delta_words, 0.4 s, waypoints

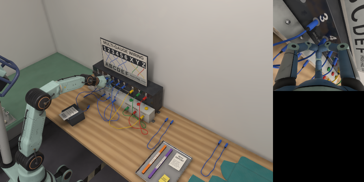R -228 1032 1310, 50 61 61, 86 -39 -32, 2, tips 0 -10 132, 7 4 130, -8 5 133. Base. Camera 1186, -2 65 76, 100 3 0

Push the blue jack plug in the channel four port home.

R right 6 away 8 tipaway 0 close 2t500506497i496498498m508495494 B500500500
